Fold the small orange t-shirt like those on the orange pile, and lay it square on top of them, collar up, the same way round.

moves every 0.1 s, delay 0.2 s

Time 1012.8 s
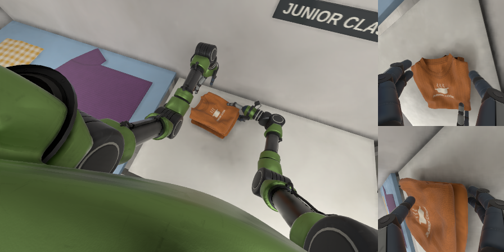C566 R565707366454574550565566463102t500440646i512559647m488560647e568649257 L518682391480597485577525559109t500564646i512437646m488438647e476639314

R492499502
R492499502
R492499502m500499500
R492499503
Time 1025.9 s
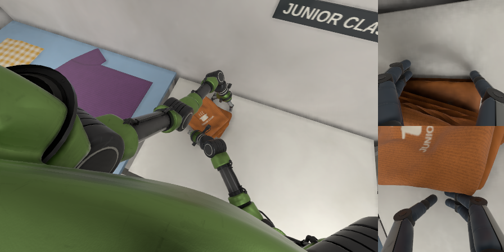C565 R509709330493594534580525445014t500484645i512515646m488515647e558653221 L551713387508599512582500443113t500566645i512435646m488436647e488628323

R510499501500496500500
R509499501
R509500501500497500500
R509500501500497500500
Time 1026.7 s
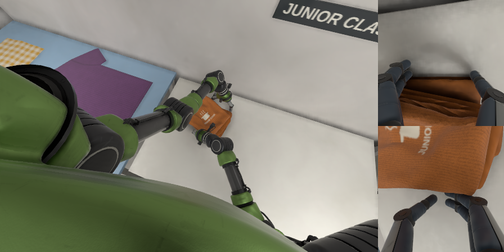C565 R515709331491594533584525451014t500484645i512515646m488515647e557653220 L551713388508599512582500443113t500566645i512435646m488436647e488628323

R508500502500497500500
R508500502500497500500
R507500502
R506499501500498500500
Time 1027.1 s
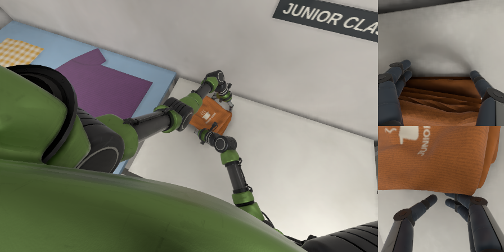C565 R518709332490594533585525454014t500484645i512515646m488515647e557653221 L551713387508599512582500443113t500566646i512435646m488435646e488628323

R504499501
R503499500
R502499500500499499500
Ri500500501
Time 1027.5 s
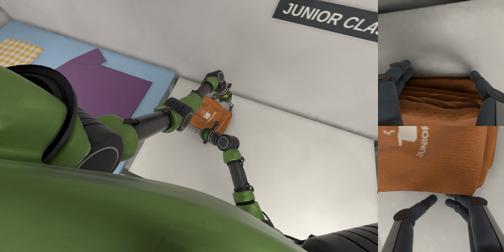C565 R520709332489594533586525456013t500484645i512515646m488515647e556653221 L551713388508599512582500443113t500566646i512435646m488435646e488628323

hold
hold
hold
Lm500501501
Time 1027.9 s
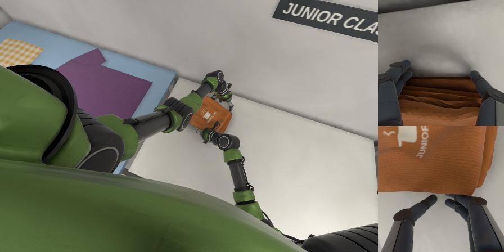C565 R521709332490594533587525457013t500484645i512515647m488515647e556653221 L551713387508599512582500443113t500566646i512435646m488435646e487628323

R500500500
R502500500i500500499
R503500500500499500500
R504500500500498500500i500501499
R505499500i500501500
R505499500501498500500
R505499499
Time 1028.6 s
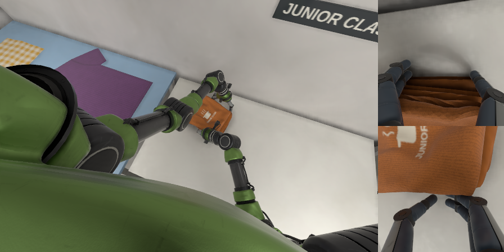C565 R522709333489594533587525458013t500484645i512515646m488515647e556653222 L551713388508599512582500443113t500566646i512435646m488435647e488628323

R505500499500498500500
R506500499500498500500
R506500500500498500500
R506499500500498500500
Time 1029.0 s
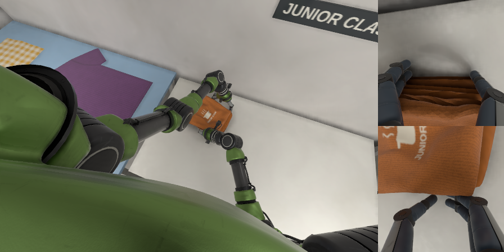C565 R524709333489594533588525459014t500484645i512515646m488515647e556653222 L551713387508599512582500443113t500566646i512435646m488435647e488628323

R505499500 Lm500500499
R504499500500499500500
R503500500500499500500 Lt500499500
R502500499
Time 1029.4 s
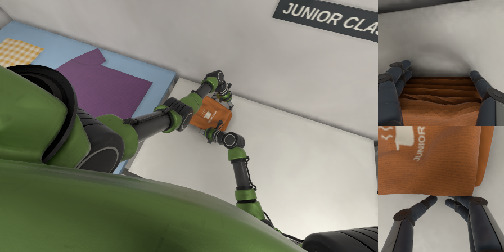C565 R526709333488594532589525461014t500484645i512515646m488515647e556653222 L551713387508599512582500443113t500566646i512435646m488436647e487628323

hold
Lm500500501
Ri500501501
hold
hold
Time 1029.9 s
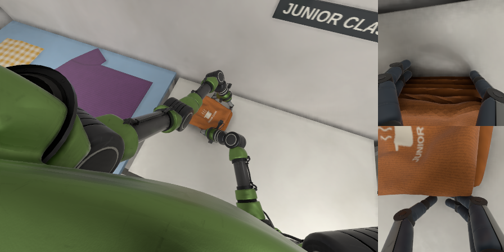C565 R526709333487594532589525462014t500484645i512515647m488515647e556653222 L551713387508599512582500443113t500565645i512435646m488435647e487628323

R499499499 L500499499t500501500
R499499498 L500499500
R497499496 L502499502501501499500
R496499494i500500499 L503499504
R495499492 L504499506
R494499491 L504498508501500499500
R494500489 L504499509501500499500
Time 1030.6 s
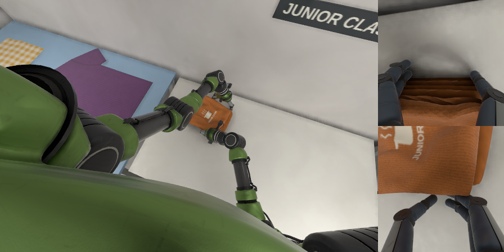C565 R526709332488594532589525462014t500484645i512516647m488515647e556653221 L552714388509599512582500442114t500566645i512435646m488435647e488628324

R494500487 L505498509502500499500
R494499487 L504495509503500498500
R495497487t500498500i500501500m500501500 L504490509503500498500
R498492487 L503483508503500498500
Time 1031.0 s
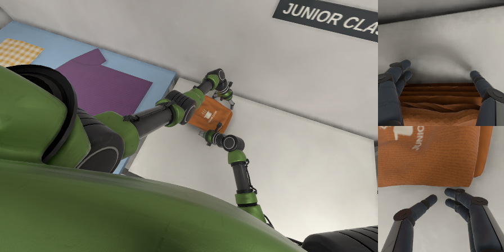C565 R524709329488594532589525462014t500484645i512515646m488515647e556652219 L553714391510599513582500442114t500566645i512435646m488435647e490623328

R501487486500501501500t500497500i500503500m500503500 L502478506503500498500
R505481487501501501500m500503500 L500475504502499498500
R508479488501502502500t500496500i500504500m500505500 L498474501501498499500
R512479490 L497473501500497500500
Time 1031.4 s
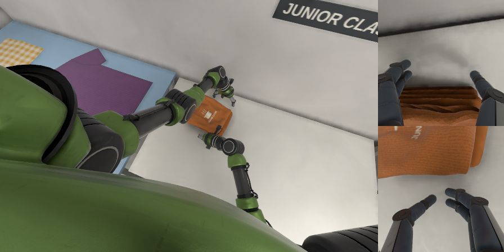C565 R523707325487594532589525462017t500482645i512516646m488516647e557652215 L555709394512598517582500442114t500566645i512435646m488435647e490623327

R514481492501501502500t500496500i500504500m500504500 L496474500500496500500
R516483495501501503500t500496500i500504500m500503500 L495474500500495500500
R518484497500501504500t500496500i500504500m500504500 L494474500500494500500
R520485499500501504500t500496500i500504500m500504500 L493475501500492500500
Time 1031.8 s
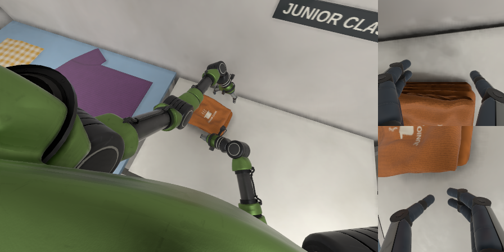C565 R527701322486593534588527460025t500479645i512520646m488521647e557651210 L554701395512598518583500444114t500566645i512435646m488435647e487628324

R522486499500501504500t500496500i500504500m500504500 L492477501500492500500
R523487500500501504500t500495500i500505500m500505500 L491479502500491500500
R524488501500501504500 L490482501500490501500
R523489503500501505500t500495500i500505500m500505500 L487483500499487502500
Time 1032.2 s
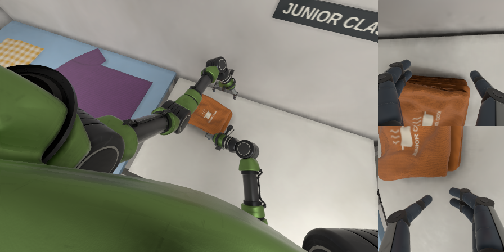C565 R533696321482592534586532460034t500474645i512525646m488525647e554651209 L552693396511598518587500451114t500566645i512435646m488435647e485631321

R522491503500501505500i500504500m500504500 L485484500499485503500
R521493504500500504500t500495500i500505500m500505500 L482485499498482504500
R519494505500500503500i500504500m500504500 L480485499498481504500
R519495506500500503500t500495500i500505500m500505500 L478486498497479505500
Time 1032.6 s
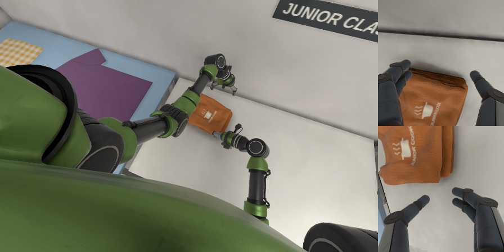C565 R540692322477591534584536459044t500469645i512530646m488530647e552651211 L548688396507598519593501463114t500566645i512435646m488435647e483634318

R519495507500501503500 L476487498496478506500
R519495508500501503500t500496500i500505500m500505500 L476488498496477506500
R519496509500501503500t500496500m500504500 L475489498496477505500
R519496511500500503500t500496500i500505500m500505500 L475490498496478505500
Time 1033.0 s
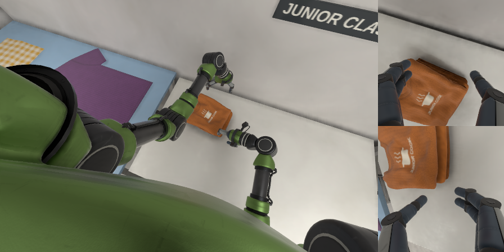C565 R547691324474590534582540459054t500464645i512535646m488535647e551652215 L542684396498599516599505484114t500566645i512435646m488435647e481636316

R519496512500500503500t500496500 L476490498495479504500
R519496513500500503500t500496500i500505500m500504500 L477490499495480504500
R519497514500500503500t500496500m500504500 L477490499495481503500
R519497515500500503500t500496500i500504500m500504500 L477491499495481503500
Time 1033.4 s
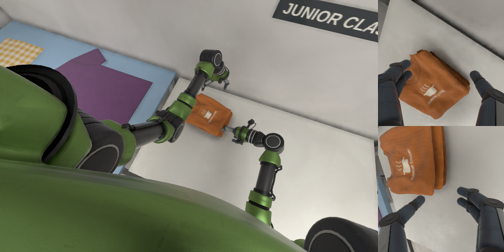C565 R553689328471589534580542458063t500460645i512539646m488539647e552653220 L534680395489599510599510509114t500566645i512435646m488435647e479637315

R518498516500500503500t500496500i500504500m500504500 L477492499496482503500
R517497516m500504500 L478493498496483503500
R516498515499500502500t500496500i500504500m500504500 L480494498496485502500
R514498514499500502500 L481495498496487502500
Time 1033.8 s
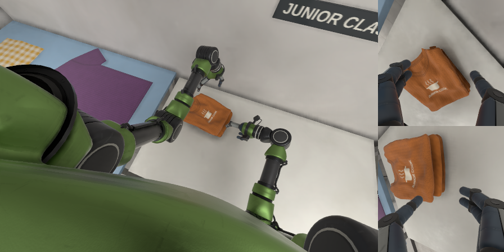C565 R559689333467588534579545458071t500455645i512544646m488543647e555653227 L526678395485599501595514529114t500566645i512435646m488435647e477638315

R512498513500500502500t500497500i500503500m500503500 L483496499496488501500
R510499511 L485496499497490501500
R509499510500500501500 L488496499498491501500
R507499508i500501500 L490497498498493501500
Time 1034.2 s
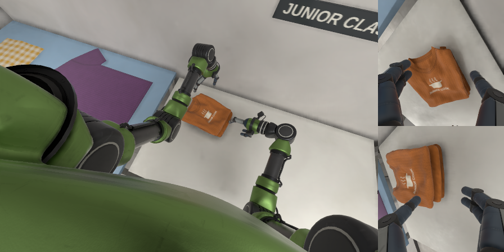C565 R563688337465587534578547458078t500451646i512547646m488547647e558653234 L520676395483598495589517542114t500566645i512435646m488435647e476638315

R506499506500500501500 L492498499499494500500
R504500504 L493498499499496500500
hold
R501499501
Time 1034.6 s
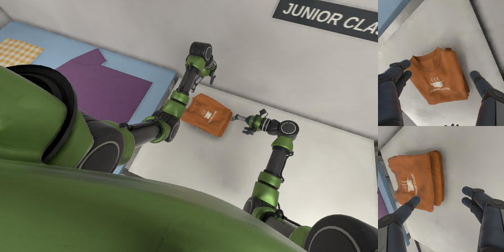C565 R566688340464587534577548458080t500451646i512548647m488548647e560652237 L517675394483598491585519550114t500566645i512435646m488435647e475638315

L499499499500499500500
R500499500
hold
hold
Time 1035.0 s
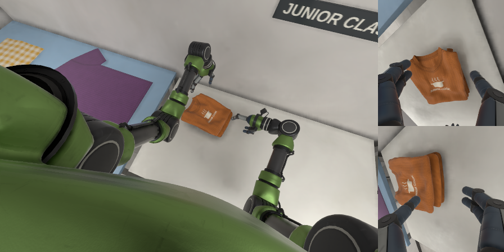C565 R567688341464587534577548458080t500451646i512548647m488548647e560652238 L516675394484598490584519552114t500566645i512435646m488435647e474638315

R499500499
R498501500
R496504500500500501500
R494506501500499502500
R492508502500499503500
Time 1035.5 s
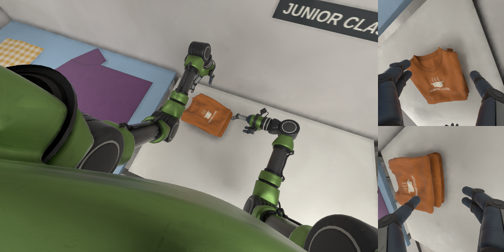C565 R567688342464587534577548458080t500451646i512548647m488548647e560652238 L516675394484598490583519552114t500566645i512435646m488435647e474638315

R491510503500498504500t500501500i500499500
R489512504500498504500m500499500
R488513504500498504500
R487513504500498504500t500504500i500496500m500497500
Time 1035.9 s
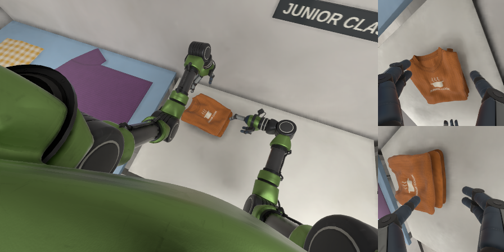C565 R564691343460586533576551459080t500451646i512548646m488548647e561652239 L516675394484598490583519552114t500566645i512435646m488435647e474638315

R487513504500498505500t500501500i500498500m500498500
R487512505500498505500t500504500i500497500m500497500
R487511505500497505500t500501500i500499500m500499500
R488511505500497505500
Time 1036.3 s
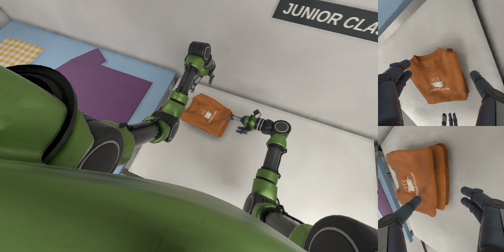C565 R560696344455584532574555461076t500453646i512546646m488546647e561652241 L516675394484598490583519552114t500566645i512435646m488435647e474638315

R488512505500497506500m500499500
R487512506500497506500
R486511507500497506500
R486509507500497505500
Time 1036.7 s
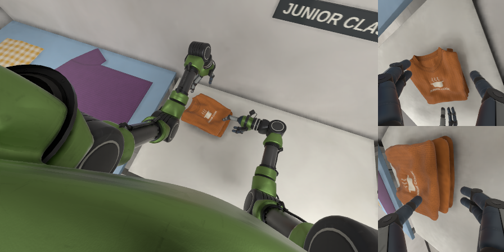C565 R556700346449581530572559463074t500454646i512545646m488545647e562651244 L516675394484598490583519552114t500566645i512435646m488435647e474638315

R486507507
R487504507
R488503505
R491501504
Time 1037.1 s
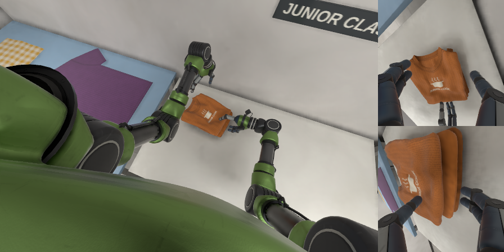C565 R552703348444578528570562465073t500454646i512545646m488545647e563651248 L516675394484598490583519552114t500566645i512435646m488435647e474638315

R494500502
R496501501498500497500t500505500i500496500m500496500
R497502501497500494500t500506500i500495500m500495500
R497503501495500491500t500506500i500495500
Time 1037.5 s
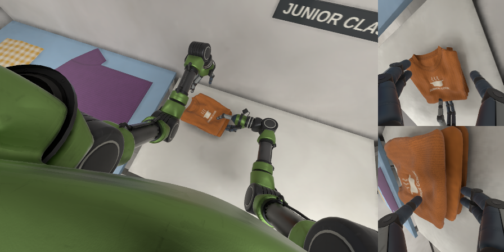C565 R549703350444578528570562465074t500454646i512545646m488545647e563650249 L516675394484598490583519552114t500566645i512435646m488435647e474638315

R497504500495500488500t500506500i500494500m500495500
R498504500494500487500t500505500i500494500m500495500
R498504500493500486500t500505499i500494500m500495499
R498504500493500487500t500505499i500494500m500495499
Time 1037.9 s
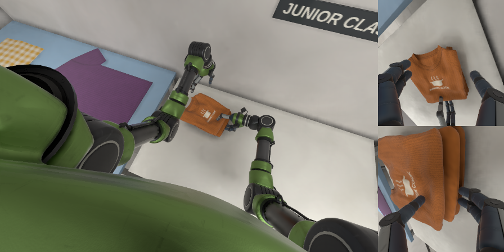C565 R548705350453585524576553462061t500462646i512541646m488539647e562650249 L516675394484598490583519552114t500566645i512435646m488435647e474638315

R498503500494500488500t500498500i500499500m500501500
R498502500496500492500m500501500
Rm500502501
hold
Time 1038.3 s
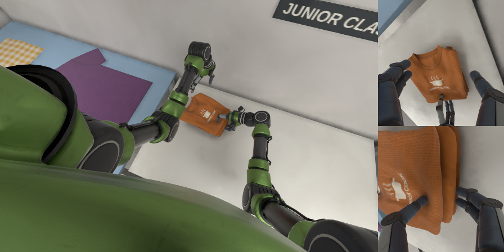C565 R548706350465592517582539459054t500465645i512536646m488536646e561650250 L516675394484598490583519552114t500566645i512435646m488435647e474638315

hold
R500499499
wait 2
R501500499500501499500
R502501499500502499500t500502500i500499500m500498500
R503500498501503500500t500507499i500495500m500495499
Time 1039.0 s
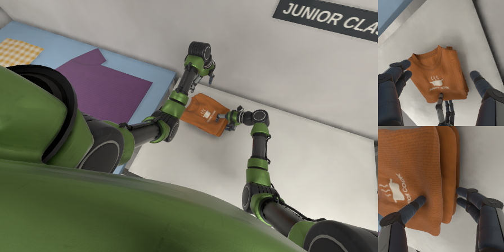C565 R548706350467593516583536458058t500462645i512537646m488537647e560650250 L516675394484598490583519552114t500566645i512435646m488435647e474638315

R503500498501504502500t500502500i500499500m500498500
R504500498502504503500t500510498i500492499m500492498
R503500498502503503500t500500501i500499500m500499500
R502500498
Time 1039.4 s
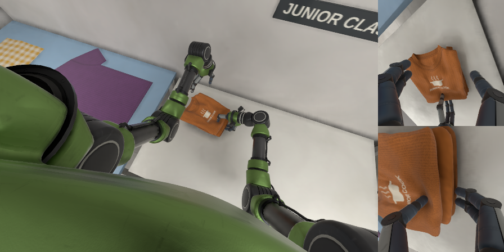C565 R549707350468593518582537456052t500466645i512535646m488534646e560650249 L516675394484598490583519552114t500566645i512435646m488435647e474638315

R501500498501501501500t500496501
R500499499
Rt500503499i500499500m500499500
Rt500507499i500496500m500496500
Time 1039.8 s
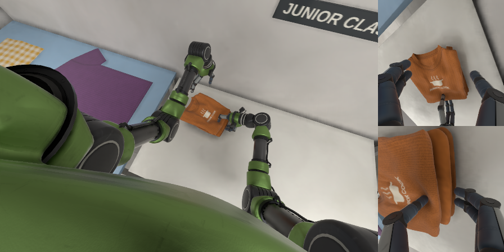C565 R550707350466592520580540454050t500466646i512533646m488533646e560651248 L516675394484598490583519552114t500566645i512435646m488435647e474638315

Rt500503500i500498500m500498500
Rt500507499i500494499m500494499
Rt500497500i500500501m500501500
Ri500501500
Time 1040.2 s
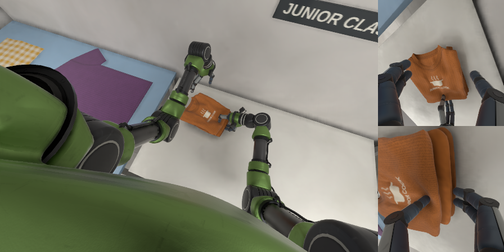C565 R550707350466592520580540454041t500472645i512530646m488529646e560651248 L516675394484598490583519552114t500566645i512435646m488435647e474638315

Rt500495501
Rt500498501i500501500
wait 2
R499501499498500497500
R499501499496500495500t500501500
R498501500495500492500i500499500m500499500
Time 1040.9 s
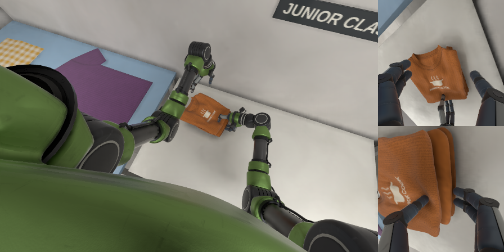C565 R550707350466592520580540454047t500467646i512531647m488531646e560651248 L516675394484598490583519552114t500566645i512435646m488435647e474638315

R499501500496500492500
R499501500497500494500
hold
hold
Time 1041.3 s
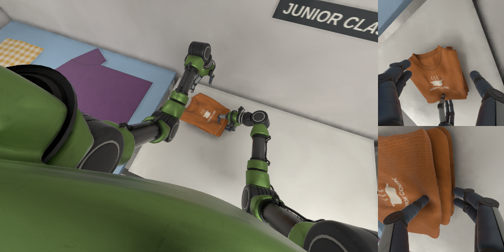C565 R550707350472595516582532453046t500468646i512531647m488531646e560651249 L516675394484598490583519552114t500566645i512435646m488435647e474638315

Rt500501500
hold
hold
hold
hold
Rt500501500
hold
hold
hold
hold
hold
Rt500502500
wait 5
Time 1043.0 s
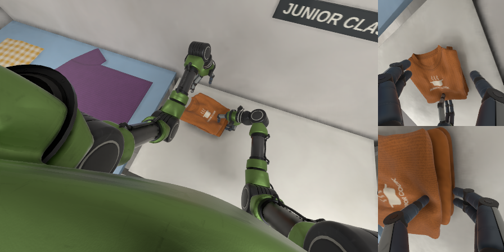C565 R550707350474595515583530453045t500469645i512531647m488531646e560650249 L516675394484598490583519552114t500566645i512435646m488435647e474638315

hold
R501501498501501501500
R502501498502502503500t500501500
R503501497503503504500t500505499i500496499m500497499
R504501497502503504500t500503500i500497500m500497500
R504501497502503504500t500506499i500496500m500496500
R504501497502503504500t500516496i500489498m500489498
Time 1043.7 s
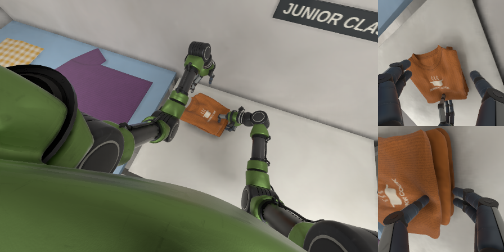C565 R550707350471594518581533452043t500469645i512529646m488530646e560651248 L516675394484598490583519552114t500566645i512435646m488435647e474638315

Rt500504500i500498500m500498500
Rt500511497i500492498m500492498
Rt500495501i500504501m500504501
Rt500498501i500502501m500502501
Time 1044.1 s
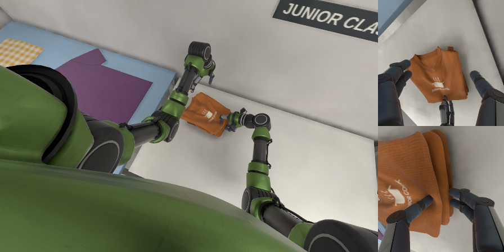C565 R551707350468593520578538450031t500476644i512523646m488524645e560651247 L516675394484598490583519552114t500566645i512435646m488435647e474638315

Rt500497502
Rt500498502
hold
Rt500498501
hold
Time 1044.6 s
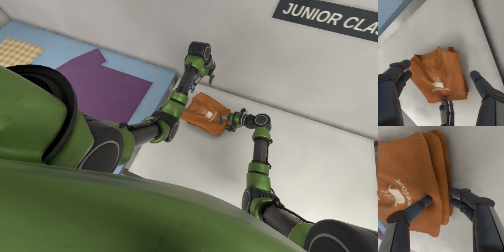C565 R551707350468592521578538450034t500474645i512525647m488526646e560651246 L516675394484598490583519552114t500566645i512435646m488435647e474638315

Rt500498501
hold
Rt500497501
R499501499501500500500
R500501499502500502500
R501501498502500503500t500502500i500499500m500499500
R502501497503500505500t500508498i500495499m500496499
R503501497503500505500t500503499i500499500m500499500
R504501497504500506500t500511497i500493499m500493499
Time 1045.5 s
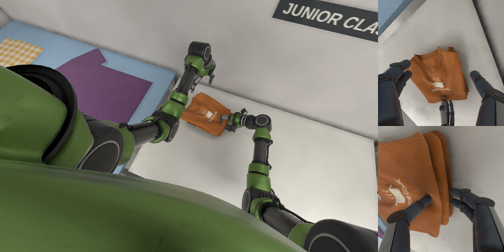C565 R552707350466592522577540451035t500473646i512525647m488525646e560651246 L516675394484598490583519552114t500566645i512435646m488435647e474638315

R503501497503500505500t500499500i500499500m500498500
Rt500507498i500495499m500496499
Rt500499501i500501501m500501501
Rt500507498i500496499m500497499
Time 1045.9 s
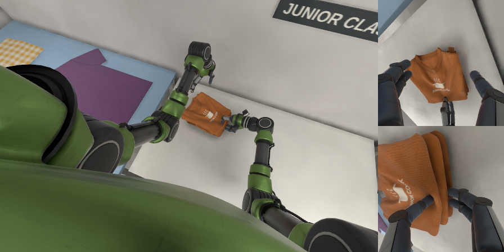C565 R552707349461589525574547452026t500478645i512520646m488521646e561651245 L516675394484598490583519552114t500566645i512435646m488435647e474638315

Rt500501501i500500501m500499501
Rt500505498i500496499m500496499
Rt500498501i500501501m500500501
Rt500506498i500496499m500497499
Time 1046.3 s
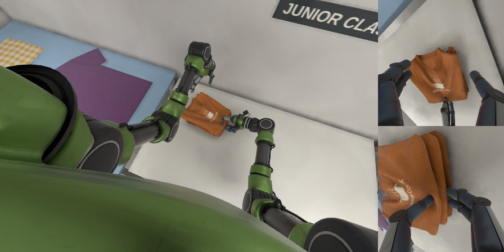C565 R553707349460588526574548452023t500478645i512518646m488519646e561651245 L516675394484598490583519552114t500566645i512435646m488435647e474638315

Rt500501501i500502501m500501501
Rt500504499i500497499m500498499
Rt500500501i500503501m500502501
hold
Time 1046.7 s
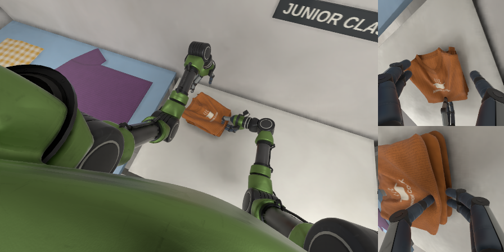C565 R553707349460588526574548452022t500479645i512517646m488518646e561651245 L516675394484598490583519552114t500566645i512435646m488435647e474638315

hold
Ri500501500
Rt500501500
hold
R499500499501500501500t500499500i500502500m500502500
